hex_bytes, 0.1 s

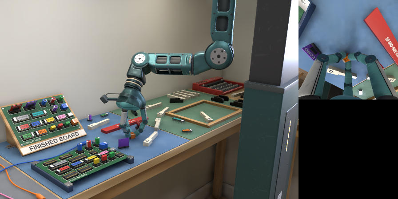R -54 448 1109, 0 100 0, 48 0 88, 11, tips 0 -16 151, 8 4 148, -14 8 152. Base. Camera 469, 1 28 96, 100 -2 0

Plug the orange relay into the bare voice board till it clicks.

8008017CD800800800FFF800800800800800800800800800800800800
